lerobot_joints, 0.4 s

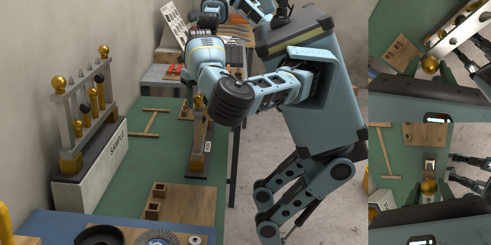R joints 158 29 -114 122 120 -71 154, 377 -104 269, 1 0 -100, -96 -28 -1, 45. L joints 120 57 -73 129 -75 104 -159, 375 236 268, 0 -1 -100, -81 -59 1, 51. Torso joints 407. Base. Camera 264 1311 718, 13 -89 -44, -99 -15 0
{"right_j1.pos": 158.0, "right_j2.pos": 29.2, "right_j3.pos": -114.4, "right_j4.pos": 122.3, "right_j5.pos": 120.1, "right_j6.pos": -71.2, "right_j7.pos": 153.9, "right_grip.pos": 40, "left_j1.pos": 120.3, "left_j2.pos": 56.9, "left_j3.pos": -72.8, "left_j4.pos": 129.1, "left_j5.pos": -75.0, "left_j6.pos": 103.9, "left_j7.pos": -159.3, "left_grip.pos": 46, "t1.pos": 406.6, "forward.pos": 0.0, "left.pos": 0.0, "turn_left.pos": 0.0}

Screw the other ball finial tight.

{"right_j1.pos": 154.4, "right_j2.pos": 30.2, "right_j3.pos": -110.5, "right_j4.pos": 121.8, "right_j5.pos": 118.4, "right_j6.pos": -74.5, "right_j7.pos": 144.6, "right_grip.pos": 46, "left_j1.pos": 121.0, "left_j2.pos": 56.7, "left_j3.pos": -73.5, "left_j4.pos": 129.0, "left_j5.pos": -75.0, "left_j6.pos": 103.8, "left_j7.pos": -147.9, "left_grip.pos": 46, "t1.pos": 406.0, "forward.pos": 0.0, "left.pos": 0.0, "turn_left.pos": 0.0}
